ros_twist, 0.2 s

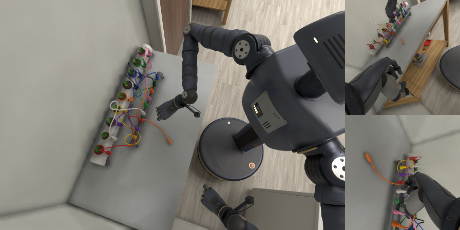R 435 -273 141, 21 -50 -84, 92 40 -1, 11, tips 17 28 106, 18 66 108, 6 44 74, -10 40 66, -22 39 59. L 379 200 138, 0 0 -100, -34 94 0, 11, tips 17 -28 107, 18 -66 108, 6 -43 74, -10 -40 66, -21 -39 60. Base. Camera 474 94 1106, -8 -32 -94, -92 38 -5

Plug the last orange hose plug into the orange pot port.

right_twist: {linear: {x: 0.041, y: 0.161, z: -0.054}, angular: {x: 0.57, y: 0.18, z: -0.34}}
right_gripper: {position: 0.012}
right_thumb: {thumb_x: 0.000, thumb_y: 0.000, thumb_z: 0.000}
right_index: {index_x: 0.000, index_y: 0.000, index_z: 0.000}
right_middle: {middle_x: 0.000, middle_y: 0.000, middle_z: 0.000}
right_ring: {ring_x: 0.000, ring_y: 0.000, ring_z: 0.000}
right_little: {little_x: 0.000, little_y: 0.000, little_z: 0.000}
left_twist: {linear: {x: 0.000, y: 0.000, z: 0.000}, angular: {x: 0.00, y: 0.00, z: 0.00}}
left_gripper: {position: 0.011}
left_thumb: {thumb_x: 0.000, thumb_y: 0.000, thumb_z: 0.000}
left_index: {index_x: 0.000, index_y: 0.000, index_z: 0.000}
left_middle: {middle_x: 0.000, middle_y: 0.000, middle_z: 0.000}
left_ring: {ring_x: 0.000, ring_y: 0.000, ring_z: 0.000}
left_little: {little_x: 0.000, little_y: 0.000, little_z: 0.000}
cmd_vel: {linear: {x: 0.000, y: 0.000}, angular: {z: 0.00}}
